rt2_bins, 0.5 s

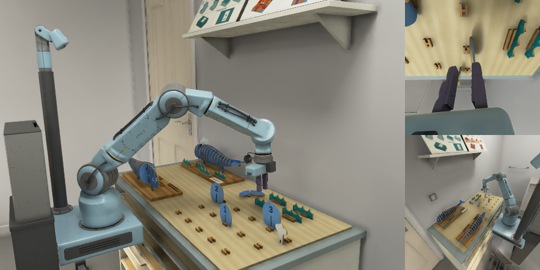R 566 -326 953, 1 -5 -100, 98 21 0, 22. Base. Camera -175 -1197 1362, 48 85 -19, 87 -50 -2

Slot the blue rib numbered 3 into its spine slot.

0 134 115 115 127 128 113 177 128 128 128
